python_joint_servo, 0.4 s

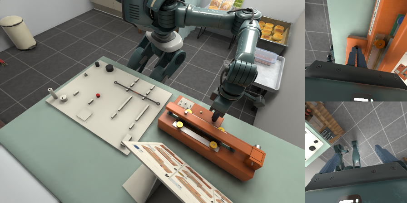R joints 147 49 -115 110 -50 97 -124, 357 -214 269, 0 0 -100, 0 -100 0, 110. L joints 80 125 -83 94 -85 89 -105, 135 667 68, -1 1 -100, 96 27 -1, 6. Torso joints 254. Base. Camera 520 800 561, -36 -50 -79, -83 55 2
right.servo_j([2.563, 0.847, -2.015, 1.921, -0.878, 1.693, -2.172])
right.gripper.move(0.110)
left.servo_j([1.400, 2.185, -1.442, 1.640, -1.488, 1.558, -1.832])
left.gripper.move(0.006)
torso.move(0.254)
base.move(0.000, 0.000, 0.000)

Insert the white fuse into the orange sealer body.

right.servo_j([2.563, 0.844, -2.014, 1.919, -0.876, 1.693, -2.171])
left.servo_j([1.398, 2.180, -1.449, 1.623, -1.490, 1.551, -1.844])
